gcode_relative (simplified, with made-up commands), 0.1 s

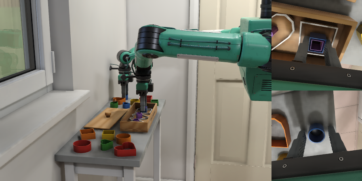R 712 -358 22, 0 0 -100, -1 -100 0, 45. L 564 -92 36, 0 0 -100, 0 -100 0, 29. Base. Camera 296 1447 484, 19 -96 -23, -98 -19 -1

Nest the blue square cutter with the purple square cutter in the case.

T1 G91 G1 X-0.2 Y-0.1 Z0.4 A0.0 B0.0 C0.0 S23.9
T2 G91 G1 X0.0 Y0.0 Z0.0 A0.0 B0.0 C0.0 S44.4
